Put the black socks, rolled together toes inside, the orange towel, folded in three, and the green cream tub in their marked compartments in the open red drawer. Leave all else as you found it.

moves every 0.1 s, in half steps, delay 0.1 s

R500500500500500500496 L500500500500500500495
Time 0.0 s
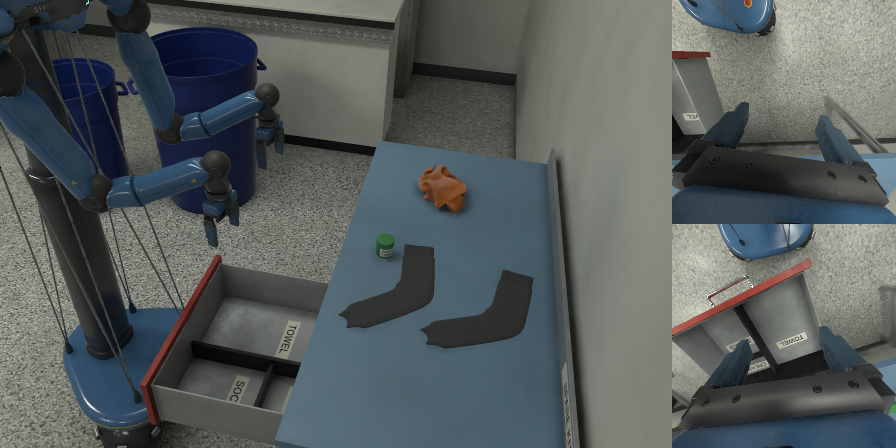C539 R421778582500600500545500589094e343736573 L446776676500600500545500589094e371742667

R506496483500506500500 L515496476498498496500
R515490456500514498491 L542492441495496492490
R521488439500518496500 L557490419495494491500
R523490435500520496496 L561490413495494489495
R523490435500520498500 L561490413495494489500
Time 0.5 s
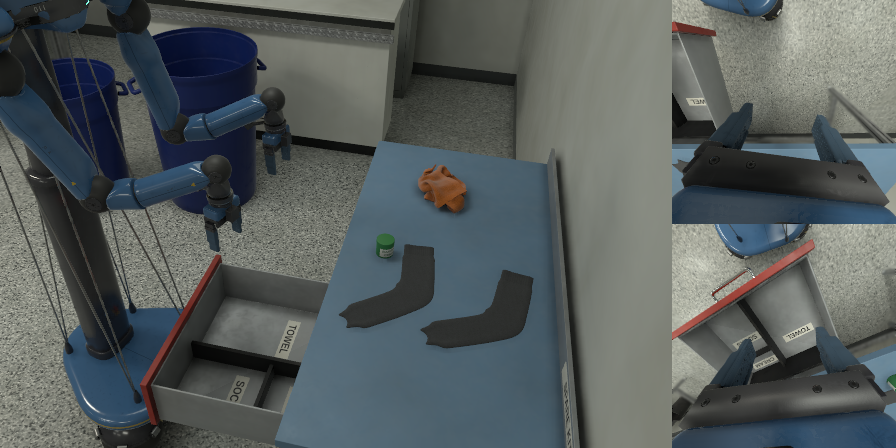C539 R424776573502600500554499584081e345736571 L456774662506600497542500591079e376742665

R523488437498520498496 L561490415495494489495
R521486439498520496500 L561490417493494489500
R521486439498520496495 L559488417492494487494
R521486437500520496500 L559488415492494487500
R521488437500520498496 L561488415493494489495
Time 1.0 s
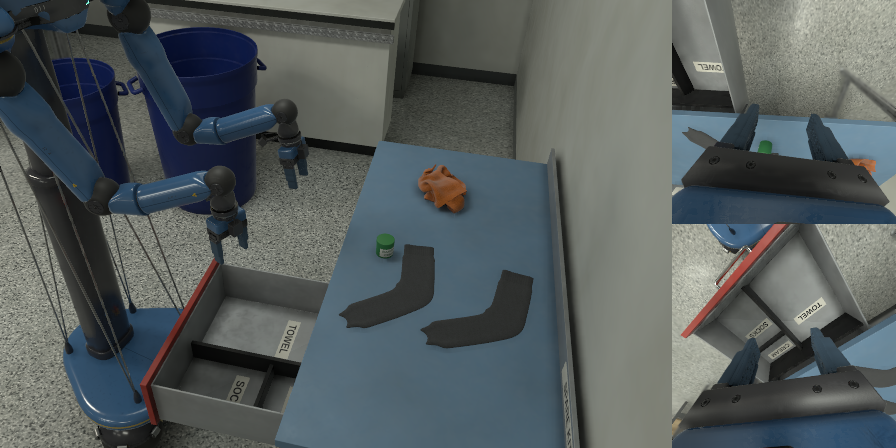C539 R430773555504600498570498572072e350733565 L473771638517598493536501593068e387738659

R523488437498520498500 L561488415493492489500
R523488437498520496496 L561488417495492489495
R521488437500520496500 L561490417494494487500
R521488437500520496495 L559488417492494487495
R521486437498520498500 L559488417493494489500
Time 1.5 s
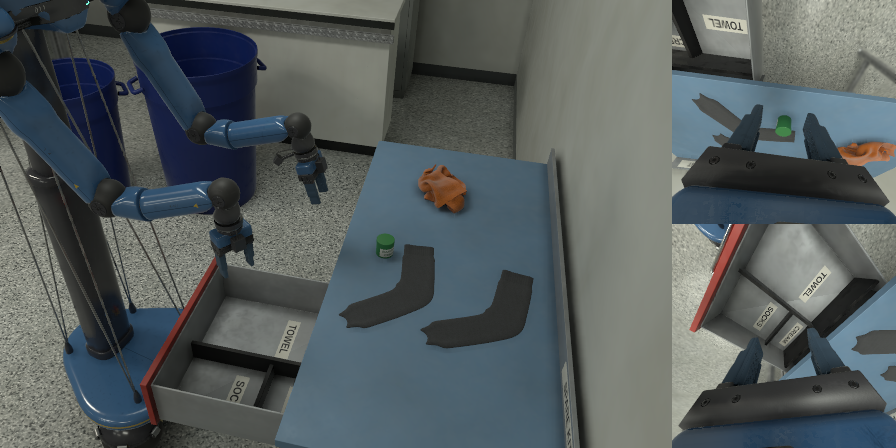C539 R437770537506600497582497557059e356729558 L489769614528595488530503595053e399732650

R521486437498520498496 L561488417495494489495
R523488439500520496500 L561488417494494487500
R523488439500520496500 L561488419494494487500
R515490454498516498500 L544490441495496491500
L517494476
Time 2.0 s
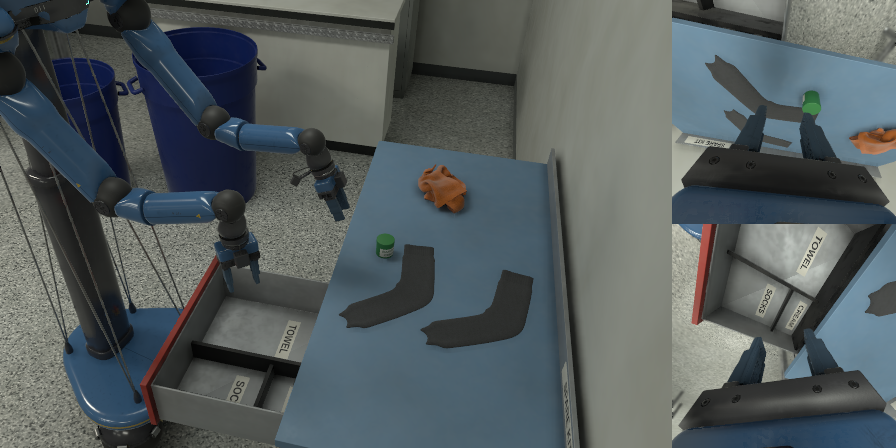C539 R443767520508600495592495540055e363722550 L506766591539591485525505597048e411720637

R500498500 L502498500
R498496504
hold
hold
R500502498 L500502498
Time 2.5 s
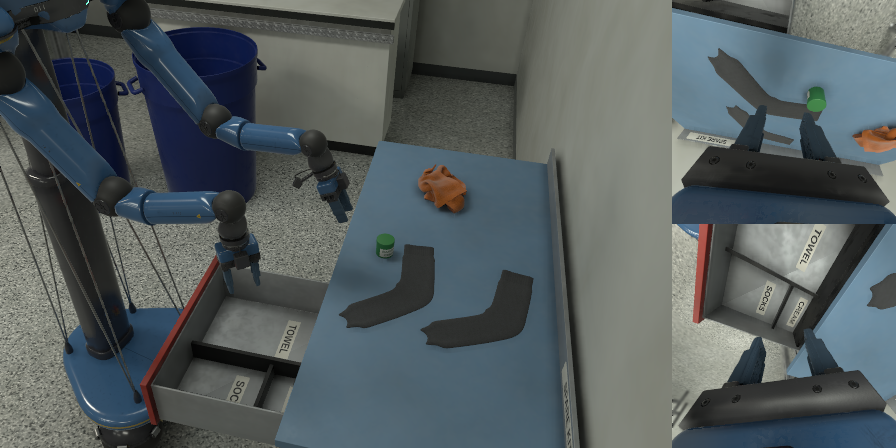C539 R443766519508599494592495539055e364721549 L507765590540590485525505597048e413718636

R500510498e498510500 L500510498e500508500
R500524500e498524500 L500522500e500522500
R500536502e500536500 L500536502e500534500
R500546502e498542500 L500546502e500540500
R500548500e498542500 L500548500e500540500
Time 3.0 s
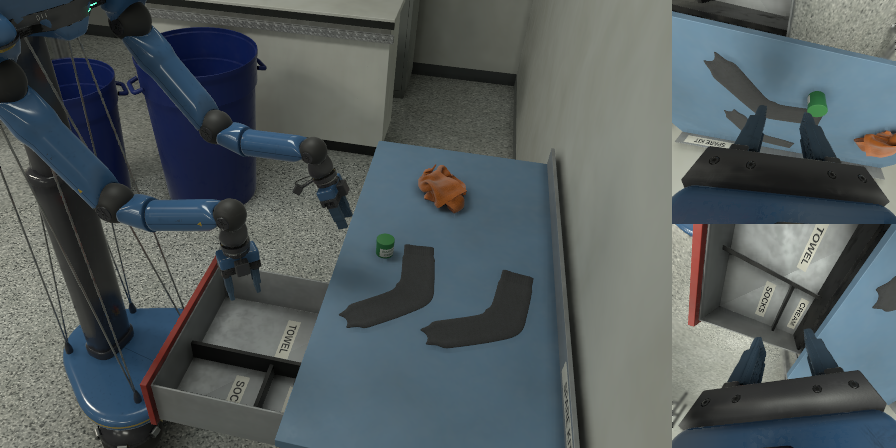C539 R443773519508600494592495539055e364726549 L507772590540590485525505597048e413722636

R500542500e498542500 L500542500e500540500
R500538500e500542500 L500540500e500540500
R500538500e500542500 L498538500e500540500
R500538500e500540500 L498538500e500540500
R500538500e498540500 L500538500e500540500
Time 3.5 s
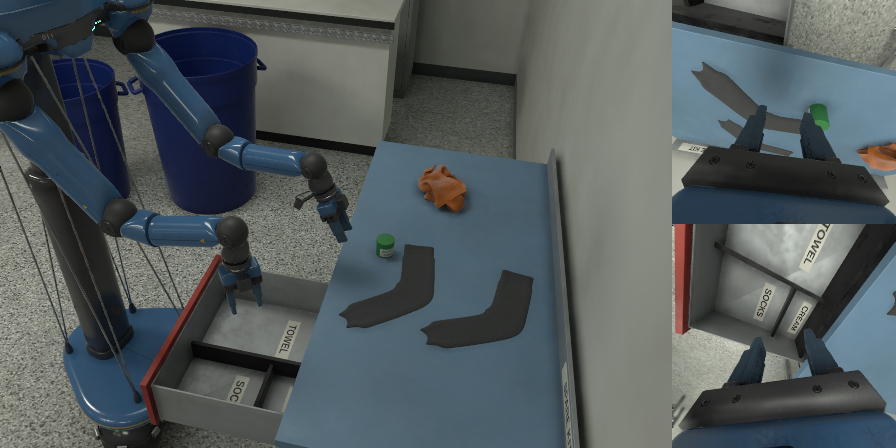C539 R443785519508600494592495539055e364738549 L507784590540590485525505597048e413734636

R498538500e498542500 L500540500e500540500
R498536500e498542500 L500536500e500540500
R500526500e500538500 L500524500e500538500
R500510500 L500510500
hold
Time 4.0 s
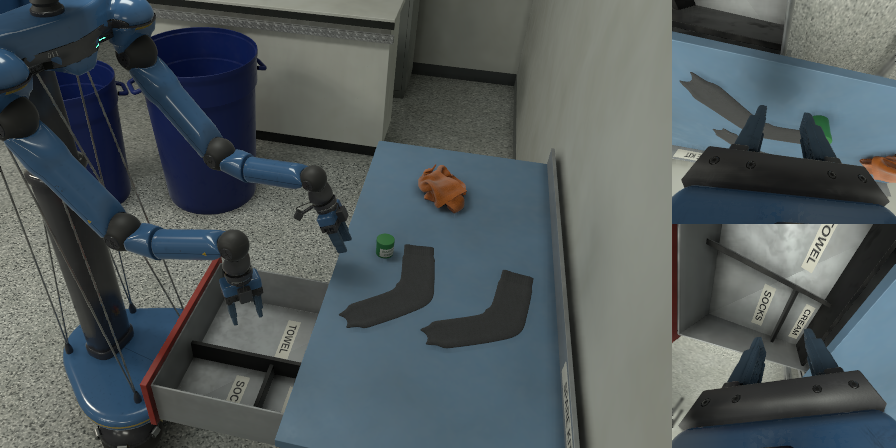C539 R443794519508600494592495539055e364749549 L507794590540591485525505597048e413745636

hold
hold
L498500500
hold
B502505499
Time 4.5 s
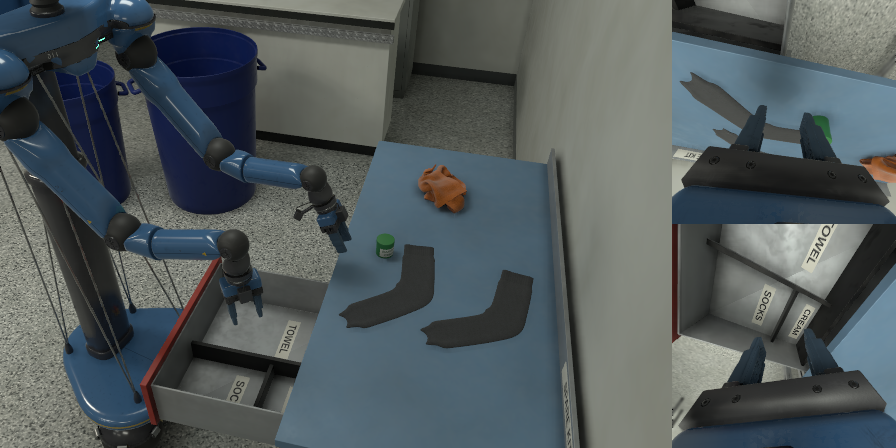C539 R443794519508600494592495539055e364749549 L507793590540590485525505597048e413745636

B506514498
B510524497
R507500505500500500500 B514534497
B518543496
B521550495
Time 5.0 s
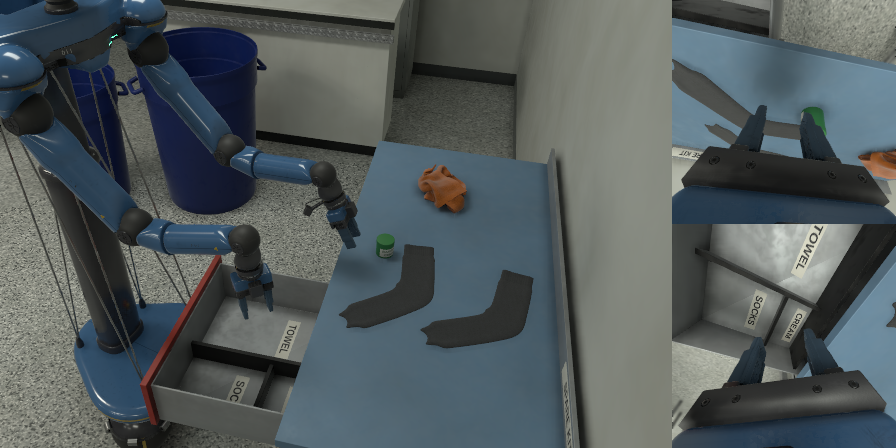C539 R451794525508599494592494538055e371749555 L516793596540590485526505596048e421745642

B523554494
R500500502 B524556493
R498500500 B524558492
B524558493
B524555494
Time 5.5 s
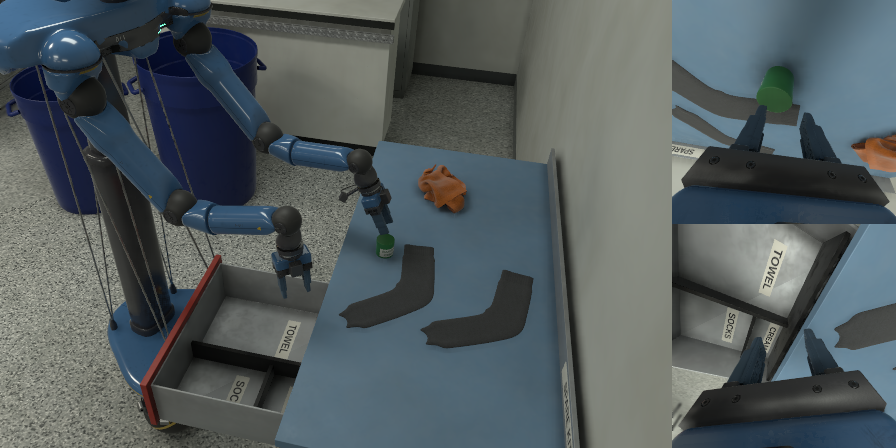C539 R475794545508600494593495535055e395749575 L542793613539590483528505596048e446745660

B522551494
B519546495
B516540496
B513531496
B509521497
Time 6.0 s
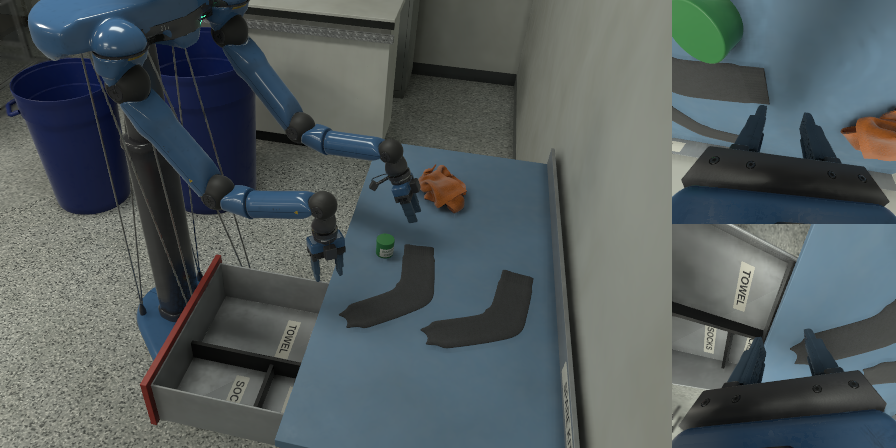C539 R496794560507600493594495533055e417749593 L564794627539591482530506595048e470745677

B504510499
B501502500
B502500499
B506502498
B509504498
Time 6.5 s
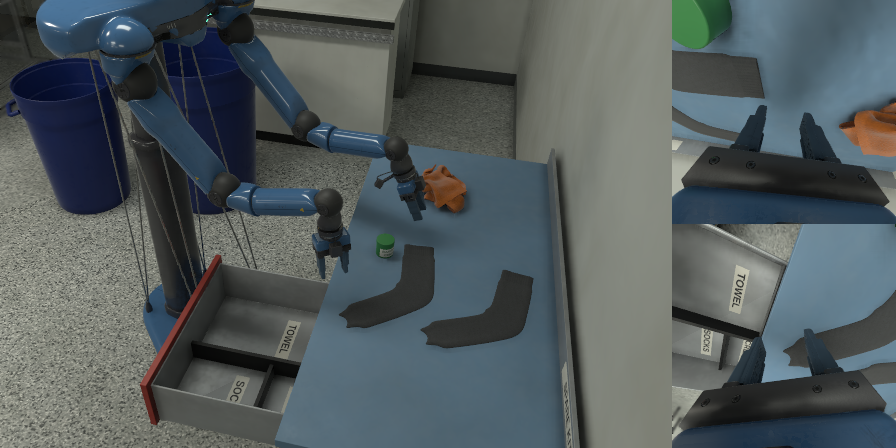C539 R498794561508599494594495533055e422749596 L566793628539590482531505595048e475745680

B511505498
B514507497
B517508496
B519508495
B521508495
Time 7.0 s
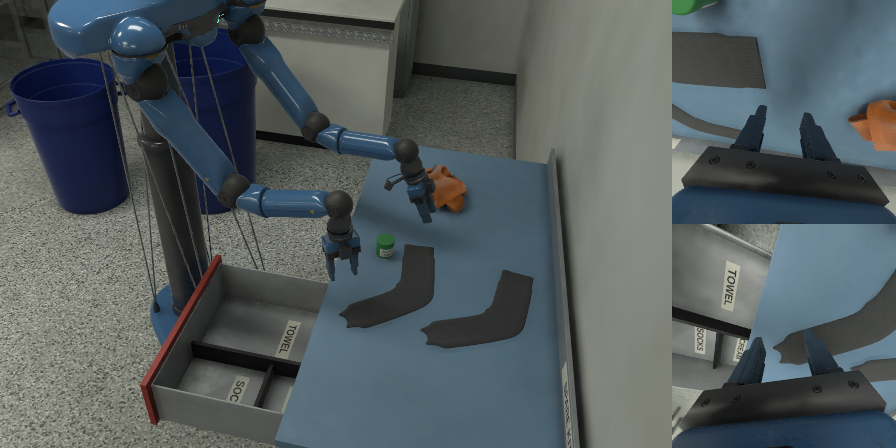C539 R506794559508599493595495532055e428749595 L575793625539590482532505595048e483745678

B522508494
B524509494
B526511494
B528512493
B529512493
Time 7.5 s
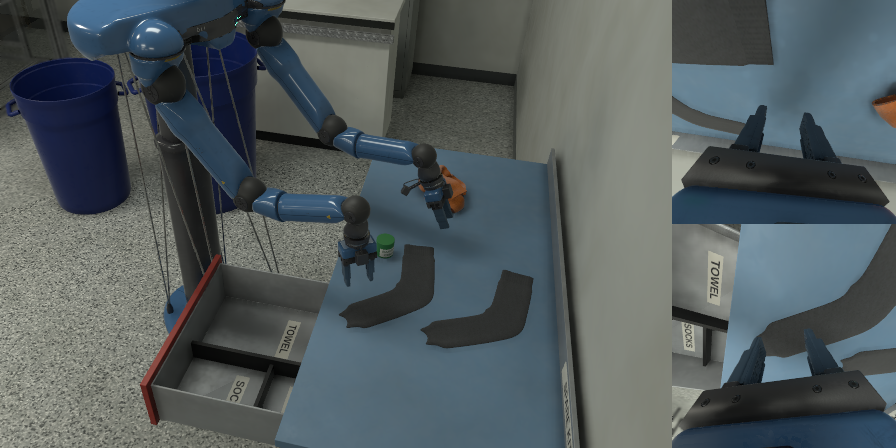C539 R517794554508599493595495530055e440749592 L587793618538590481534505594048e497745673

B530512493
B531512492
B532512492
B532512492
B531512492
